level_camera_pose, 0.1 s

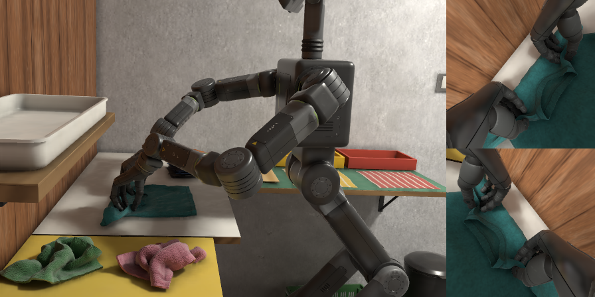R -271 465 1478, -1 100 0, -87 0 -49, 8, tips 15 35 125, 21 57 126, 4 57 125, -13 55 122, -28 59 109. L -256 465 1323, 0 100 0, 95 0 -32, 9, tips 15 -34 124, 21 -58 126, 4 -57 125, -12 -60 121, -28 -57 110. Base. Camera 1283, 1 20 98, 100 -5 0
R432616620499600500413500451008t500500500i500500500m500500500r500500500l500500500 L436616581500600500595500468009t500500500i500500500m500500500r500500500l500500500 B500500500

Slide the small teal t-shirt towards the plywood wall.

R432617620500600500413500451000t500505500i500494500m500495500r500495500l501495500 L436616581500600500595500468000t500495500i500506500m500505500r500504500l500506500
